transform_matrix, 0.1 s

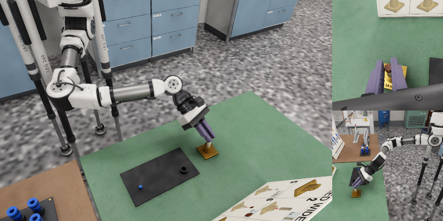R 904 66 880, 78 8 -62, 11 -99 0, 13. Camera 1162 -434 1496, -51 54 -68, 71 70 3
matrix: 0.614 0.106 0.782 0.904 0.068 -0.994 0.081 0.066 0.786 0.003 -0.618 0.880; gripper: 0.013

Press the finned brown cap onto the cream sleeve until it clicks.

matrix: 0.622 0.106 0.776 0.904 0.067 -0.994 0.082 0.066 0.780 0.001 -0.625 0.874; gripper: 0.000
